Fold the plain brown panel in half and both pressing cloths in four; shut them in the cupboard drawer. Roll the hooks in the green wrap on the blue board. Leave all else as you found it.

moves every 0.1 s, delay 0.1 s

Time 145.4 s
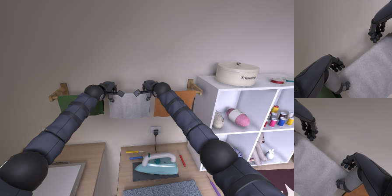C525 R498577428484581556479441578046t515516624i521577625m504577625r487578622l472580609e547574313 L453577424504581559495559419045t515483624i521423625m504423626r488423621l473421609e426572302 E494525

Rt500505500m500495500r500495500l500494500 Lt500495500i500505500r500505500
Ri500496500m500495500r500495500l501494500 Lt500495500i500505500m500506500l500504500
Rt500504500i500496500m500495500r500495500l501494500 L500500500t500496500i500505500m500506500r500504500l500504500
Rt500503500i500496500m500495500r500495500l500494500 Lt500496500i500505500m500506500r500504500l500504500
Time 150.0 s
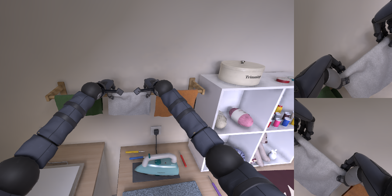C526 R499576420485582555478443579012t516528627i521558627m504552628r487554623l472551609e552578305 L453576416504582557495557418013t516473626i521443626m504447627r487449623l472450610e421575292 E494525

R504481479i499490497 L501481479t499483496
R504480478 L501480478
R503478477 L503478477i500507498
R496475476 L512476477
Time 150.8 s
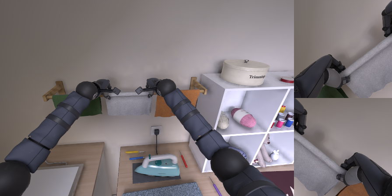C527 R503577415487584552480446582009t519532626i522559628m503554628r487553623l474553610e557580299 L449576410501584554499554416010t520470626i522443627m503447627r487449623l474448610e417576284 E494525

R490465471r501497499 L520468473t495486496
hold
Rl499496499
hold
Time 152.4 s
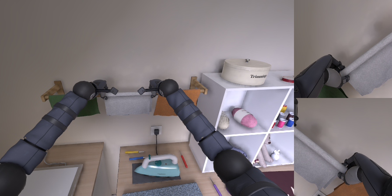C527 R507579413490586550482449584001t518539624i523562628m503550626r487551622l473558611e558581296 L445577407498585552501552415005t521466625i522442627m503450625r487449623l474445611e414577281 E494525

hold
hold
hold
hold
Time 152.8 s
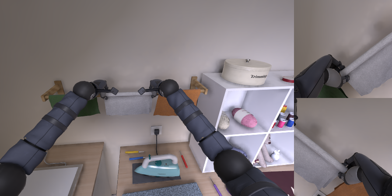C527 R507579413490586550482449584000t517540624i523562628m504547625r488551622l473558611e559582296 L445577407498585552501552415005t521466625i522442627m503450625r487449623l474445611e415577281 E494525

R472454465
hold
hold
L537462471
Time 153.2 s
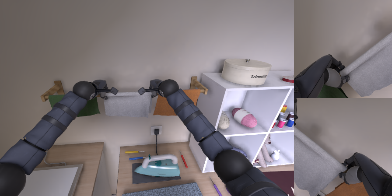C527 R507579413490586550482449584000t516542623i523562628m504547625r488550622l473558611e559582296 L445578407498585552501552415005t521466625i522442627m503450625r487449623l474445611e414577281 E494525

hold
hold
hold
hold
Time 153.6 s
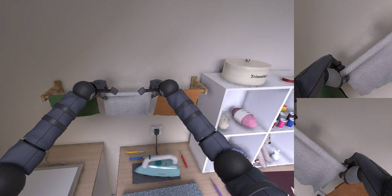C527 R507579413490586550482449584000t516542623i523561628m504547625r488550622l473557611e559582296 L445578407498585552501552415005t521466625i522442627m503450625r487449623l474444611e414577281 E494525

R471452464
R470451463 L538461471
R470450463512491503500 L539460470
R469449462 L543458469511511499500
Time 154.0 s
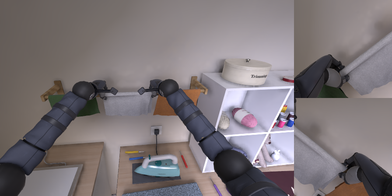C527 R507579413490586549482450585000t516542623i523561628m504547625r488550622l473557611e559581295 L444578407498586551502551414002t520465624i522443627m504452625r487450622l474444611e414577280 E494525

R468448461 L545455468
R468447460513490502500 L546454468512512500500
R467446460 L547453468
R466446459513490503500 L548452467
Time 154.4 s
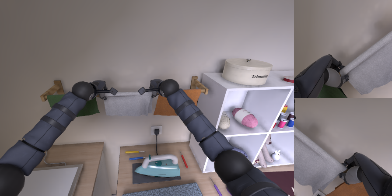C527 R507579412490586550482450584000t516542623i522560628m504547625r488550621l473557611e559582295 L445579406498586551501551414002t520464624i522443627m504452624r487451622l473444611e414577280 E494525

R466445459 L549451467512512500500
R465444458514489503500 L550451467
R465443457 L550450466513513500500
R464442457 L551449465
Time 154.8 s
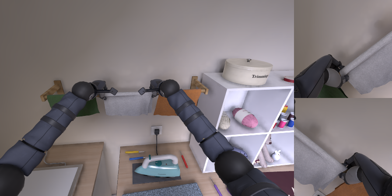C528 R507579412490586550482449584000t516542623i522560628m504547625r488550621l473556611e560582294 L445578406498586551502551414002t519464624i522443626m504452624r487451622l473444611e414577279 E494525

R464441457 L552449465
R463440456 L553448464513513500500
R463439455514489503500 L554447464
L555447464
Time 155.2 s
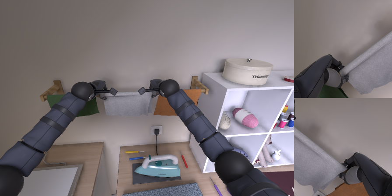C528 R507579411490586550483449584000t516541623i522559628m504546625r488550621l472556611e560582293 L445578405498586552501552414002t519465624i522443626m504452624r487451622l472445611e414578278 E494525

R462438454515488503500 L555446463513514500500
R462437453 L556445463
R461436453 L557445462
R461435453 L557444462514514501500
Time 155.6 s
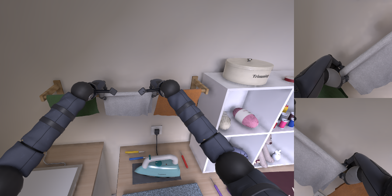C528 R507579411489586550482448584000t516541624i522560628m504546625r488550621l472556611e560583293 L445578405499586552501552414002t519465625i521444626m504453624r487452622l472445611e413578278 E494525

R460435452515488502500 L558443461
R460434451 L559443461
R460433451 L560442460514515500500
R459433450516488503500
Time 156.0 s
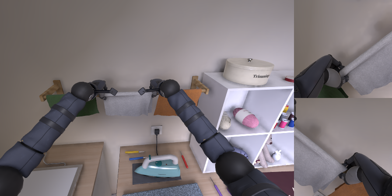C528 R507579410490586550482449584000t515541624i522559627m504546625r488550621l472555610e561583292 L445578405499585552501552415002t518465625i521444626m504453624r487452622l471445611e413578277 E494525

R459432449 L561441459
R458431449515487503500 L561440459514515501500
R458430449515487503500 L562440458
R458430448 L563439458
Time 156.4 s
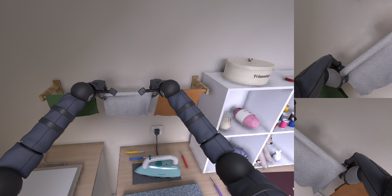C528 R507579410489585551482448584000t515540624i522558627m504546625r488550621l471555610e561583292 L445578404499585553501553415002t518466625i521445626m504453624r487452622l471446611e413578276 E494525

R457429447 L563439458514516501500
R457428446516487503500 L564438457
R456428446
R456428446516486503500 L565437456
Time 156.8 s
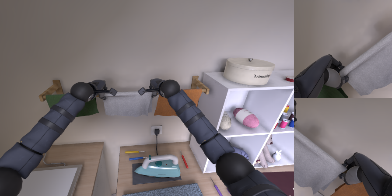C528 R507579409489585551483448583000t515540624i522558627m504546625r488550621l471555610e561583291 L445578404499585553501553415003t517466625i521445626m504453624r487452622l471446611e413579276 E494525

R456427445 L566437455515517501500
R456426445 L567436455
R455426444517487502500 L567436454
R455425443517486502500 L567435454
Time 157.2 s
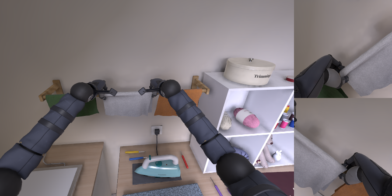C528 R507579409488585551483448583000t515539624i522558627m504546625r488550621l471555610e561584291 L446578403499585553501553415003t517467625i521445626m504453624r487452622l470446611e413579275 E494525

R454424443 L568434454
L569434453515517501500
R454423442517486503500
R453422441 L570433452
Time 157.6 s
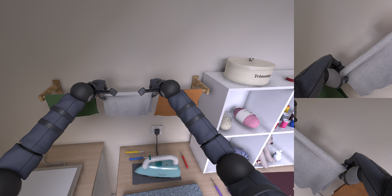C528 R507578409489585552482447583000t515539624i522557627m504546624r488550621l471554610e561584290 L446578403499585553501553415003t516467625i521445626m504453624r487452622l470446611e413579275 E494525

hold
R453422440517485503500 L571432451515518501500
R453421440
R452421439 L572431450
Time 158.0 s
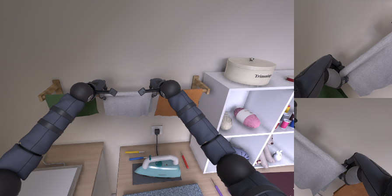C528 R507578408488585552482447583000t514538624i522557627m504546624r488550621l471554610e562584289 L446578402500585553501553415003t516467625i521445626m504453624r487452622l470447611e413579274 E494525

R452420438517485502500 L572430450516518502500
L573430450
R452419437 L573430449
R451418437518485503500 L574429448
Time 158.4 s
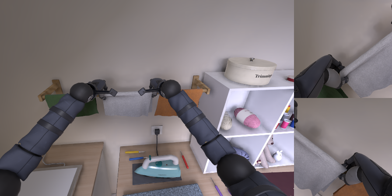C528 R507578408488585552482447583000t514537624i522557627m504546624r488550621l471554610e562584289 L446578402500584554501554416004t515468625i521445626m504453624r487452622l469447611e412579273 E494525

R451418437
R451418436 L575429447516519501500
L575428447
R451417435518484502500 L576428447
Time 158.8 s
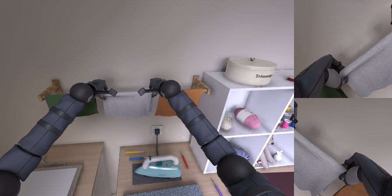C528 R507578407488584553482446582000t514536625i522556627m504546624r488550621l471554610e562585288 L447578402500584554500554416004t515468625i521445626m504453624r487452622l469447611e412580273 E494525

R451416434 L576427446
R450416434 L577427446516519502500
R450416434518484503500l501498499 L577426446
R450415433 L577426445
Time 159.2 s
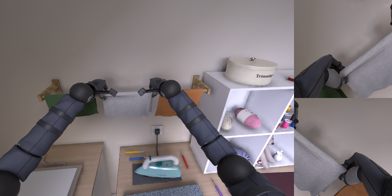C528 R507578407488584553482446582000t513535625i522556627m504546624r488550621l472553610e562585288 L447577401500584555500555416005t514469625i521446626m504453624r487452622l469447611e412580272 E494525

L578426445
R449415434 L579426446516520502500
R448415434 L580426447
R447415435 L581425447516520502500
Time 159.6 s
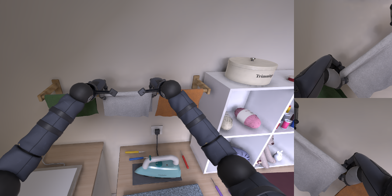C528 R506577407488584553482445582001t513535625i522555627m504546624r488550621l471553610e563585288 L447577401500584555500555416005t514470625i521446626m504453624r487452622l469448611e412580272 E494525

R446415436518483503500 L582426449
R446415438 L582427450516520502500
R446416439 L580428451516520502500
R446416440 L580428452
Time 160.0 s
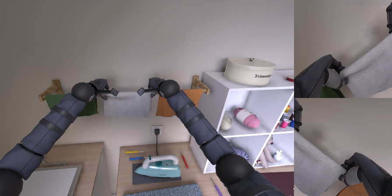C528 R505577408487583554481445581003t512533625i522556627m504547625r488550621l471553609e561584290 L448576403500583556499556417008t513472626i521446626m504451625r487451622l469449610e413579275 E494525

R447417441518484503500 L578429453
L576430453515519501500
R451418442t504515496 L574431453
R452419442517485503500 L572431452
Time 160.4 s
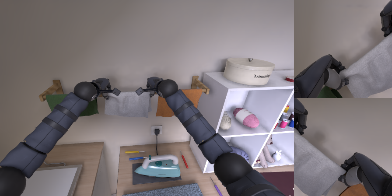C528 R503576409487583554480444581007t511530626i522556627m504549626r488551622l472552609e560583291 L451575404501583556497556417012t513475626i521446626m503450625r487451622l471450610e415579277 E494525

L570432452
R453420442
L569433452
R453420441517485503500
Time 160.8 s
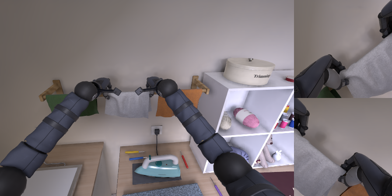C528 R503576409487583554480444580008t511529626i522556627m503549626r488551622l472552609e559583291 L451575404501583556497556417013t513475626i521445626m503449626r487450623l472451609e415579277 E494525

hold
hold
R466436447515489503500 L554446454513514501500
hold
R463433447
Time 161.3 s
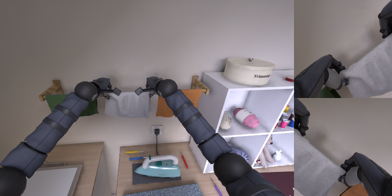C528 R504577409487583555481444580005t515533625i522558627m503549626r487552622l472553609e560585291 L450576404501582557498557418012t516473626i521444626m503448626r487449623l473450610e414580277 E494525

L559443457m501505498
hold
R460431447
hold
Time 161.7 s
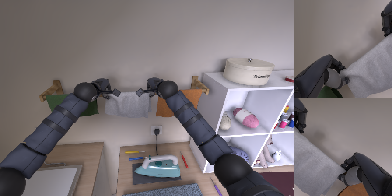C528 R504577409487583555480444580005t515534625i522559628m503550627r487552622l472554610e560584291 L450576404500583556497556417012t516472626i522443627m504448627r487448623l473449610e414579277 E494525

Rt500510497i499490497m501497498r500499499l499500500 L559443456t500486497i499506498m500503498r501503498l499500500
R460430447t500497500i500503500m500510501r500508501l497508502 Lt499497498i500494500m500490500r499492500l496491502
Rt499480500i499520499m500525500r499525501l498523502 Lt499513499i500478500m499475501r499477501l496474502
Rt500472499i499525498m499535499r498533500l501527500 L560442456t499522499i500474499m499468500r500467499l500467499
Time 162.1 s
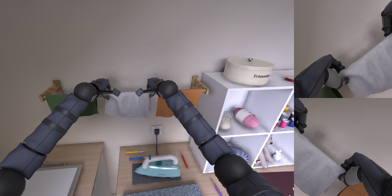C528 R504577409488583554480444581007t515534625i522560628m504552627r487554623l471556610e560584291 L450576404500583556498556417013t516472626i521442627m503446626r487446623l472447611e414579276 E494525

R459433451m501525498r501524498l501522498 Lt499521499i500477498m501477498r501475498l502478499
Rt500488499i500512498m501514498r501513498l500515497 L560450468i500488499m501487498r502487498l501486497
Rl501508498 Lr501494499l501493498
R478476498 L529483502t500501500
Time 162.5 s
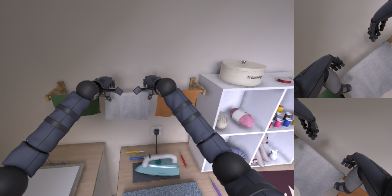C526 R498565410484579559477438575062t515507624i521585626m504586625r487586622l471586610e557583306 L457566406503579562492562422063t515493624i521414625m504415625r487415622l471415610e416578291 E494525

R497513527 L497514527
R502531538495501499500 L488529536
R502520525 L491519524497499499500
R504504503499501500500 L494504503
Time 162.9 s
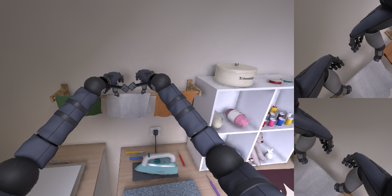C525 R491559416479575563473434570066t515506624i521588625m504587625r487588622l472589609e551578313 L464561412508576565486565426066t515494624i521413626m504413625r487412622l472410609e420575300 E494525

R505494489 L498493488501499500500
R505495485 L498494485
R504497489 L498496488501499500500
R503500496500501500500 L498499495500499500500
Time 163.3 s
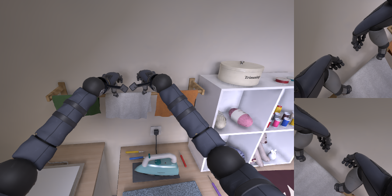C526 R492561413480575562473434571066t515506624i521588625m504588625r487588622l472589609e553579307 L463563410508576564487564425066t515494624i521413626m504413625r487412622l472410609e420576294 E494525

R501504505 L497504505
R500510514 L496511514498499499500
R501513515498501500500 L495513515
R501507507 L496506507499499500500
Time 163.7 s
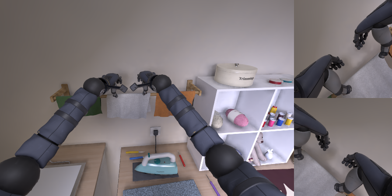C525 R493561418480575563474434571066t515506624i521588625m504588625r487588622l472589609e551578315 L461563415507576564488565425066t515494624i521413626m504413625r487412622l472410609e421575302 E494525

R502499497499500500500 L497499497
R503497494 L498497493500499500500
R503499497500501500500 L498499496499499500500
R502504503 L497503502499499500500
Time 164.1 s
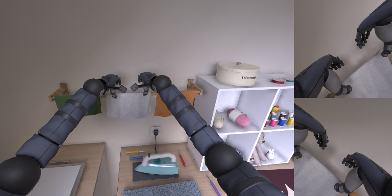C525 R494563419480576561474436572066t515506624i521588625m504588625r487588622l472589609e551577314 L460565416507577563489564424066t515494624i521413626m504413625r487412622l472410609e421575301 E494525

R502507507499501500500 L497506506499499500500
R502506505498501500500 L496505505499499500500
R502502501 L497501501499499500500
R502500499 L497500498
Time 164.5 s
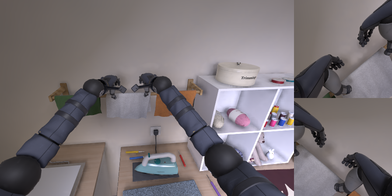C525 R495565420481577561476437573066t515506624i521588625m504588625r487588622l472589609e551577312 L458566416506578562491562422066t515494624i521413626m504413625r487412622l472410609e422574300 E494525

R502501500500501499500 L498501499500499500500
R502503502499501499500 L497503502
R502505503 L497504503499499500500
R502504503499501500500 L497503502
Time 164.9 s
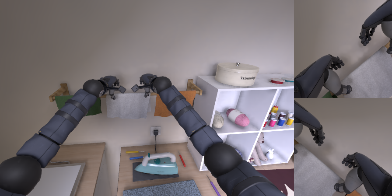C525 R496566421483578560476438574066t515506624i521588625m504588625r487588622l472589609e550577313 L457567417505579562492562422066t515494624i521413626m504413625r487412622l472410609e422574301 E494525

R502503501 L498502501499499500500
R502501500 L497501500
R503502500499501500500 L497501500
R476485512505494502500 L525492517504507500500
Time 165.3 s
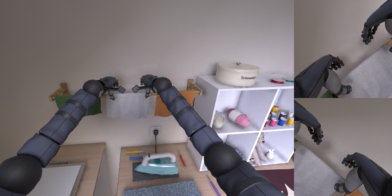C525 R496567422483578560477438575066t515506624i521588625m504588625r487588622l472589609e550577313 L456568418504579561493561421066t515494624i521413626m504413625r487412622l472410609e422574301 E494525

R475485513 L525493517503507500500
R491495506502498500500 L510497508501502500500
R505505502 L495504501
R501501500499501500500 L498502500500499500500
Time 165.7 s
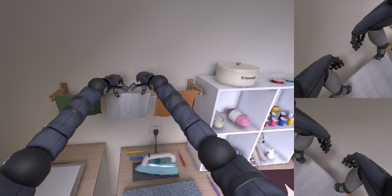C525 R491564425479576561474435571066t515506624i521588625m504588625r487588622l472589609e545572314 L462567422508578562488563423066t515494624i521413626m504412625r487412622l472410609e428570302 E494525

R503503500t500502500i500498500r500496500l500496500 L495502499499499500500t500496500i500504500m500504500r500505500l500504500
R506505500498502500500t500506500i500496500m500499500 L490503498498498500500
R510507500497503499500t500503500i500497500m500498500r500499500l500498500 L486504498498497500500t500495500i500504500m500505500r500505500l500505500
R511507499497503499500t500505500i500494500m500495500r500495500l500496500 L486504497498497499500t500495500i500504500m500505500r500505500l500504500
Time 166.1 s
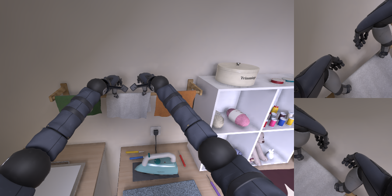C525 R492566426480577560475436573063t515508624i521586625m504587625r487585622l473586609e546572314 L459568422507579561490562422061t515491624i521416626m504415625r487416622l472414609e427570302 E494525

R511507498497503499500t500505500i500494500m500489500l500494500 L486503496498497499500i500504500m500505500r500505500l500506500
R510507498497503500500i500494500m500489500r500495500 L486503496498497500500t500496500i500504500m500505500r500505500l500505500
R510506498497503500500t500510500i500490500m500489500r500490500l500495500 L486503496497496500500t500490500i500510500m500505500r500505500l500505500
R510506499497503499500t500509500i500495500m500495500r500495500l500494500 L486504496497497500500i500505500m500505500r500505500l500506500
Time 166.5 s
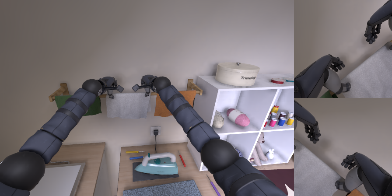C525 R497569425484580558478440577049t515514624i521579625m504577625r487580622l473580609e548574314 L453570421504580559494559420051t515486624i521420626m504421625r487421622l472420609e424572301 E494525

R510506499497503499500t500510500i500491500m500495500r500490500l500494500 L486504496498497500500t500489500i500506500m500511500r500510500l500506500
R510507498496503499500t500503500i500496500m500495500r500494500l500495500 L486504496498497500500t500497500i500506500m500505500r500505500l500505500
R508506498t500503500i500496500r500494500l500495500 L488503496498497499500t500497500i500507500m500506500r500505500l500505500
R505504499498501500500t500499500i500501500m499500500l500495500 L493501498i500503499m500501499r500503500
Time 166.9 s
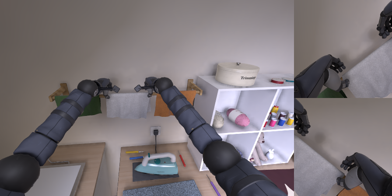C525 R501572424487583554481444581030t515524624i521569625m504570625r487570622l473573609e549575314 L447572419502583556498556417031t515475624i521429626m504431626r487430622l472427609e421573300 E494525

R503502500t500505499i500498500m500500499l500497500 L496501500499499500500t500493499i500503499m500503499
R502501501t500501500i500500501m499500500 L498502501t500500499m500501500
R502502501500501500500t500504499i500498500m500498500 L499501500t500497499i500503500m500501500
R501503501t500500501i500498500m500500501 Lt500501500i500500501
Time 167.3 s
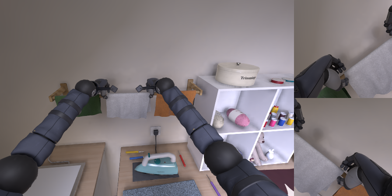C525 R503573424488584553482446582027t515526624i521569626m504568625r487567622l473569609e550576314 L445573419501583555500555417024t515472624i521434625m504433625r487433622l472431609e420573300 E494525

Rt500502500i500497499r500495500l500495500 Lt500498500i500499500
Rt500500501i500499500m500499500r500499500l499500500 L500500500t500494499i500502499m500501500
Rl500501500 Lt500501501i500499500m500500501
Ri500498500
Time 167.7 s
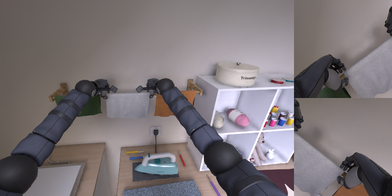C525 R503574425488584553482446582025t515528624i521568625m504568625r487565622l472567609e550576314 L444573419501583555500555417021t515470623i521435625m504434625r487433622l472431609e420573300 E494525

Li500499501
hold
hold
Ri500497499
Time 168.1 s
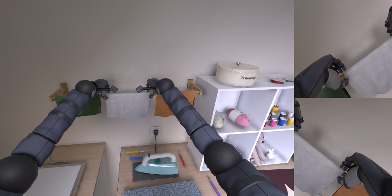C525 R503574425488584553482446582025t515527625i521568626m504567625r487566622l473569609e550576314 L444573419501583555500555417024t515472625i521434626m504433626r487433622l472431609e420573300 E494525

hold
hold
hold
Ri500497500
Ri500496500
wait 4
R500498498i500496498 L500497499
